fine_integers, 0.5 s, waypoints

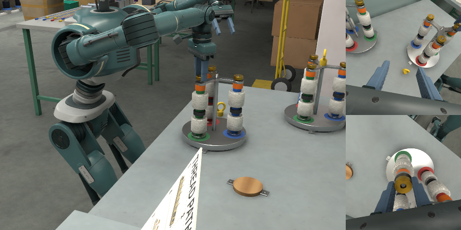R 410 -30 263, 0 0 -100, -72 69 0, 33. L 400 347 338, 47 -57 -67, -77 -64 0, 55. Base. Camera 773 -1268 698, -32 85 -41, 94 35 0
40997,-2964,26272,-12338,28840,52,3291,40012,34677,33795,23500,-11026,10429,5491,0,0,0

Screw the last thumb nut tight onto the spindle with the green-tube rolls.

41033,-3056,25972,3762,31160,43,0,40069,34674,33782,23503,-11023,10418,5491,-12,8,0
